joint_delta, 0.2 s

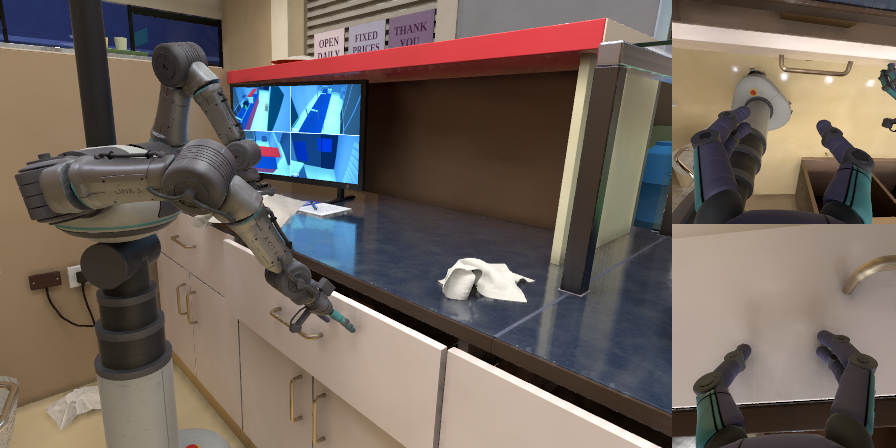R joints 103 8 25 83 -48 11 -94, 447 -36 725, 48 50 -72, -71 70 0, 54, tips 0 -33 96, 8 32 96, -8 32 97. L joints 166 -16 19 133 17 -24 143, 247 94 859, 10 2 -99, 70 -71 5, 55, tips 0 33 96, 8 -32 97, -8 -33 96. Torso joints 213. Camera 499 -792 1113, -8 97 -25, 100 9 2

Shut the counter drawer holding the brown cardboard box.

R462492552421473440510501t500500500i500500500m500501500 L499500500500500500500499t500499500i500500500m500500500
